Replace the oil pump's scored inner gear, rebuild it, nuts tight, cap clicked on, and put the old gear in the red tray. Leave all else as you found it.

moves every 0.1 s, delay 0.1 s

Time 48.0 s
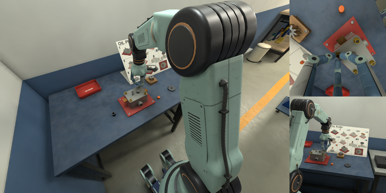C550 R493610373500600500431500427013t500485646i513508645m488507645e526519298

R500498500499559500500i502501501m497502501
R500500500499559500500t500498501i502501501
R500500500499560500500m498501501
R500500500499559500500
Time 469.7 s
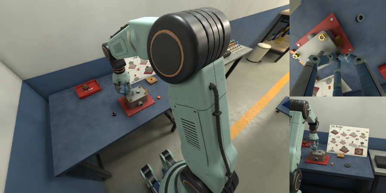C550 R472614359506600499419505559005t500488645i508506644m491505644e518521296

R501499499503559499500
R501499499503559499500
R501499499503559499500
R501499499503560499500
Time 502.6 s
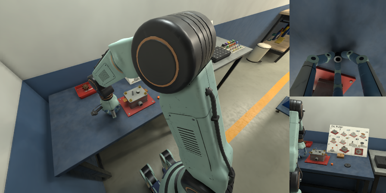C550 R455633334500600500457500590019t500483647i516509647m484509647e512521291

Rt500502499i497498499m502499499
R500500500t500505497i493496496m506496496
Rt500508495i489494493m510494493
Rt500509495i488493493m512493493
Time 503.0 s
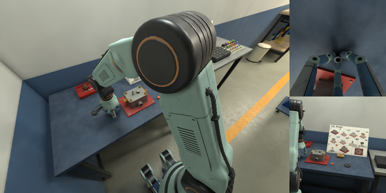C550 R455633334500600500457500590017t500485647i514508648m485508647e512521291

R500499500
R500497500
R500494500
R500491500
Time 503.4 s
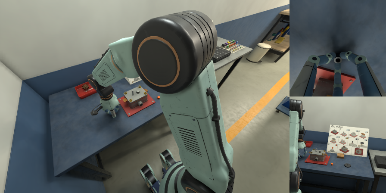C550 R455632334500600500457500590015t500486646i513507647m486508646e512521291

R502486501500498500500
R505480504500494500500
R509472508500490500500
R512465511500487500500
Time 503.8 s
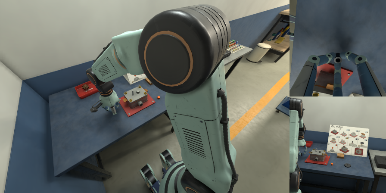C550 R457626334500600500453500588015t500486646i513507647m486508646e515519289

R515461513500486500500
R517460514500486499500
R520464517500486499500
R525470521500486500500
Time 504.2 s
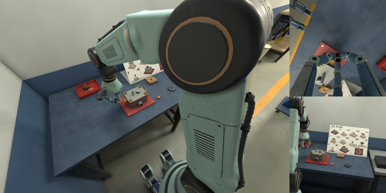C550 R464608341500600500434500575015t500486646i513507647m486508646e522515286

R530478525501486500500
R533486527501486500500
R530493525500486499500
R523501519500486499500
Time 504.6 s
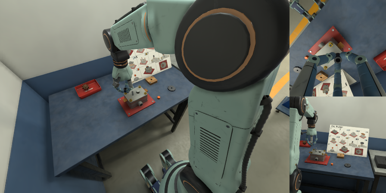C550 R475600350499600500421499562015t500486646i513507647m486508646e527513285

R515506513501488499500
R509507507501491500500
R505504504501494500500
hold
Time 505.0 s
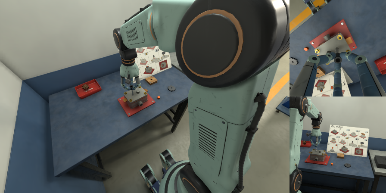C550 R483601356500600500411500546015t500486646i513507647m486508646e528514287

hold
hold
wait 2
R500505498i488495494
R501509497499500500500
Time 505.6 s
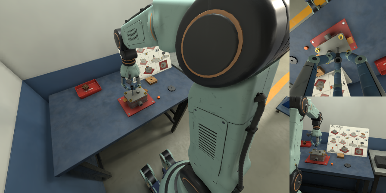C550 R483601356500600500410500545015t500486646i513507647m486508646e528514287

R501511497
R501510499
R500508500
R500505500
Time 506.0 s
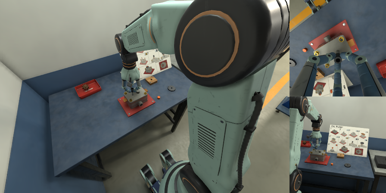C550 R484606355500600500410500544015t500486646i513508647m486508646e527514287

hold
hold
R500501500
hold
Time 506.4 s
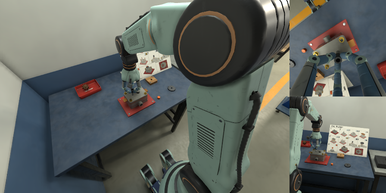C550 R484607356500600500410500544015t500486646i513508647m485508646e527514288

hold
hold
R500503499
R500507499
R500509500
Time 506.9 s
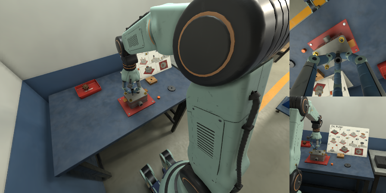C550 R484608356500600500410500544015t500486646i513508647m485508646e527514288

R500509500
R500509499
R500509499
R500507499t499507497i490493494m513494494
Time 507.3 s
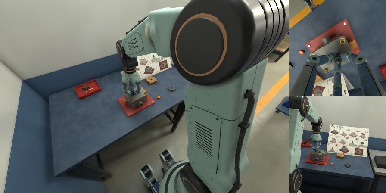C550 R484611356500600500410500544015t500486646i512508647m485508646e526515289

R500504499
hold
hold
hold
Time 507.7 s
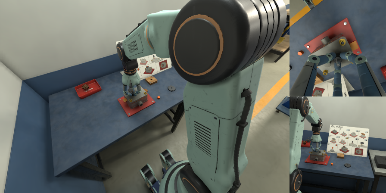C550 R484613356500600500410500544015t500486646i512508646m485508646e526515289

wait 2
Rt500504498i495497497m507497497
Rt500499500i499500500m501500500
Rt500498500i502501500m498501500
Rt500496500i504502500m497502500
R500499500t500489500i510505499m492505499
Rt500478500i519510500m480512499
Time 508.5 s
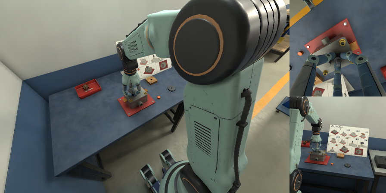C550 R484613355500600500410500544020t500483646i514509646m482510647e526515289

Rt500480500i518510500m483510499
Rt500487500m490506500
Ri506503500
hold
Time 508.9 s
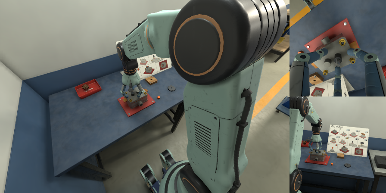C550 R484613355500600500410500544062t500461646i533519646m465520646e526515289

R500499500
R500497500
R500493500
R500489500
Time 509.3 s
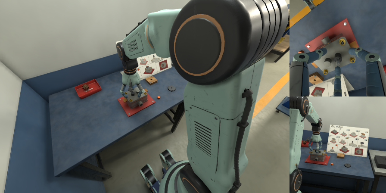C550 R484612355500600500410500544065t500460646i535520646m465520646e526515289

R500485500
R500481500
R505480503
R515484508
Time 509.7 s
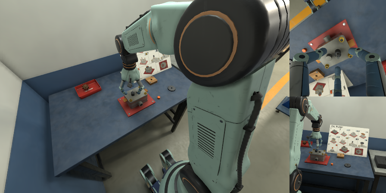C550 R484606355500600500410500544065t500460646i535520646m465520646e527514287

R526492514
R536501518500501500500
R542508521
R545512522
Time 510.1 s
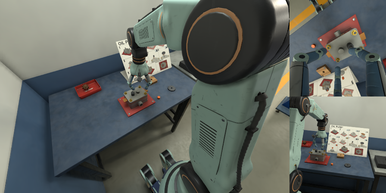C550 R494602361499600499411500545065t500460646i535520646m465520646e530513287

R545514522
R544515522
R543516522501501499500
R542517521
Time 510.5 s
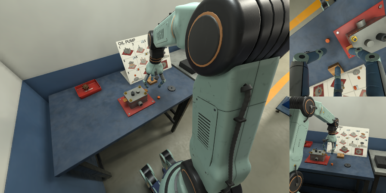C550 R516609372499600499411500545065t500460646i535520646m465520646e532515293

R543517521
R543518521
R543519521
R541520521
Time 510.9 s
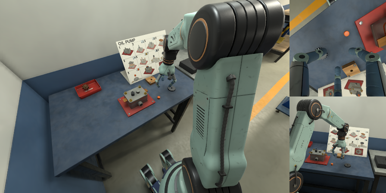C550 R534617381499600499411500546065t500460646i535520646m465520646e536519301

R535521517501501499500
R526519512
R516515508
R509510505
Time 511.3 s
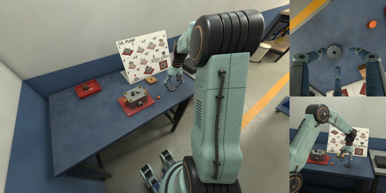C550 R548625388500600500411500546065t500460646i535520646m465520646e541524310

R505506502
hold
hold
hold
hold
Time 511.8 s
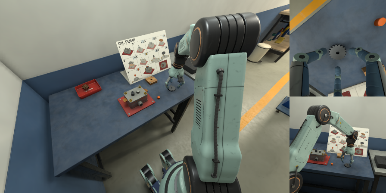C550 R550627389500600500411500546065t500460646i535520646m465520646e542525312

hold
R500503500
R500507500500499500500
R500512500
R500514500
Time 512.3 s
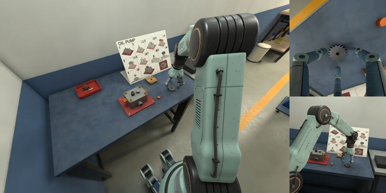C550 R550629389500600500411500546065t500460646i535520646m465520646e542526313

R500513500
R500509499
R500505500
R500503500
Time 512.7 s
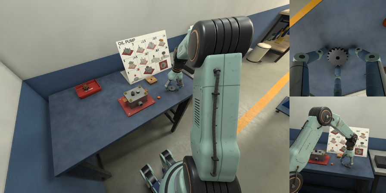C550 R550634389500600500411500546065t500460646i535520646m465520646e542527315

R500503500
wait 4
Rt500504500i496498500m504498500
hold
Rt500505500
Rt500505500i496498500m504498500
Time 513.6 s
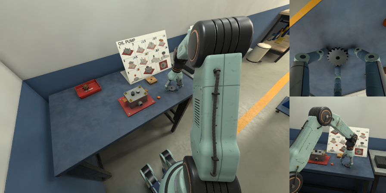C549 R550634389500600500411500546060t500463646i533519646m467519646e542527315

Rm504498500
Rt500504500i496498500
Rt500505500m504498500
Rt500501500i499499500m501499500
Rt500504499i495497499m505497499
Rt500508498i490494497m510494497
Rt500509498i489494497m511494497
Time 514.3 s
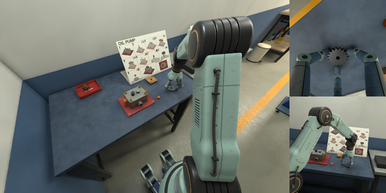C549 R550634389500600500411500546054t500465647i531518646m470518646e542527315

Rt500509498
hold
Rm510494497
hold
R499502500
R499500500
R500495500
R500489500
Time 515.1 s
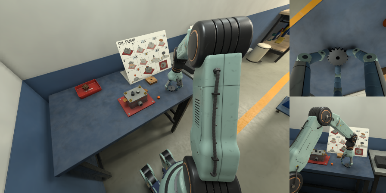C550 R550634389500600500411500546052t500466646i530517646m471517646e542527315

R496484499
R488481495
R478476490
R469472485500501500500
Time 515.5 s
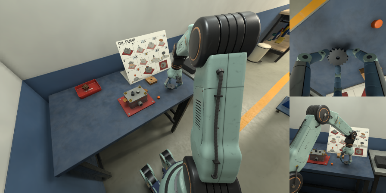C550 R546627387500600500411500546052t500467647i530517646m471517646e541525311

R462472482
R459474480500501500500
R458475481500501501500
R458476480499501501500
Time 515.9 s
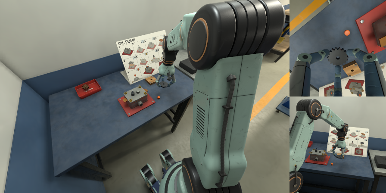C550 R530615379501600501412500547052t500467647i530517646m471517646e536519301

R458478480499501500500
R456480479499502500500
R455482478
R455484479
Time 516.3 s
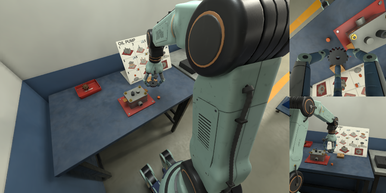C550 R511606370501600500413501549052t500467647i530517646m471517646e532515292

R454486479499501501500
R454490478
R460495480500501501500
R469501485500501501500
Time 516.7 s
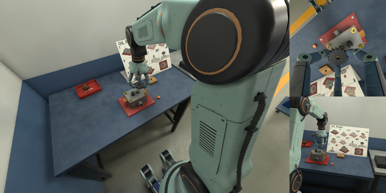C550 R492600360501600500414501550052t500467647i530517646m471517646e530513287

R480505491499501500500
R488506495499501500500
R493504497
hold
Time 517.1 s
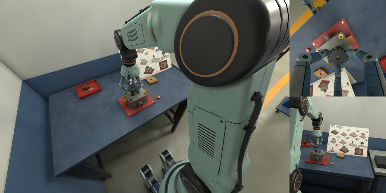C550 R484602357501600500414501552052t500467647i530517646m471517646e528514287

R500500500500500501500
hold
hold
hold
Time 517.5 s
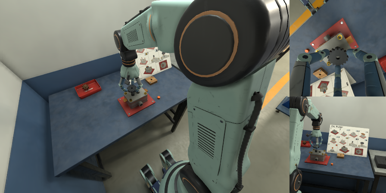C550 R483603356500600500414500552052t500467647i530517646m471517646e527514287

R500503499500501500500
R501507499500502500500
R501510500
R501510500
R500508500
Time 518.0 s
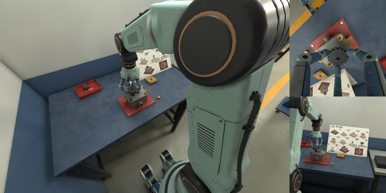C550 R484605356500600500415500553052t500467647i530517646m471517646e527514288

R500504500
hold
hold
R500500500
hold
